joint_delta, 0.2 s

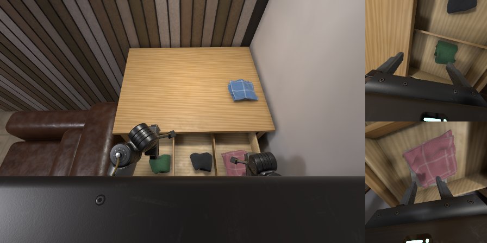R joints -24 6 1 115 -7 -85 -78, 272 -303 796, 9 -9 -99, 99 -4 10, 49. L joints -8 -1 -16 119 -33 -97 -42, 368 113 891, 26 -7 -96, -96 -2 -26, 110. Torso joints 901. Base. Head 0 62. Camera 114 1 1578, 47 0 -88, 0 -100 0

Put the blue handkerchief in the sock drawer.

R500501498500501500502500 B500500500
